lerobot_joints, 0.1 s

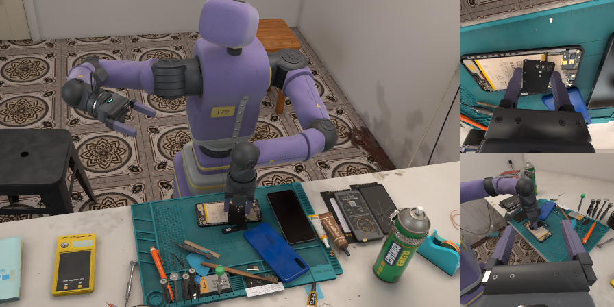R joints -56 46 90 130 -20 60 -62, 254 -259 226, 63 77 -7, 77 -63 0, 68. L joints 93 8 -82 90 81 -97 64, 372 -46 22, 0 0 -100, 29 96 0, 42. Torso joints 176. Camera 1097 -325 918, -70 24 -68, 25 97 8
{"right_j1.pos": -56.2, "right_j2.pos": 46.0, "right_j3.pos": 89.9, "right_j4.pos": 130.0, "right_j5.pos": -20.3, "right_j6.pos": 59.5, "right_j7.pos": -62.0, "right_grip.pos": 100, "left_j1.pos": 92.7, "left_j2.pos": 7.9, "left_j3.pos": -81.6, "left_j4.pos": 90.3, "left_j5.pos": 80.5, "left_j6.pos": -96.8, "left_j7.pos": 64.2, "left_grip.pos": 61, "t1.pos": 175.8}

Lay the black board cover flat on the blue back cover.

{"right_j1.pos": -56.2, "right_j2.pos": 45.9, "right_j3.pos": 89.9, "right_j4.pos": 130.1, "right_j5.pos": -20.3, "right_j6.pos": 59.6, "right_j7.pos": -62.0, "right_grip.pos": 100, "left_j1.pos": 93.4, "left_j2.pos": 7.8, "left_j3.pos": -81.0, "left_j4.pos": 90.4, "left_j5.pos": 81.1, "left_j6.pos": -97.7, "left_j7.pos": 64.4, "left_grip.pos": 59, "t1.pos": 175.8}
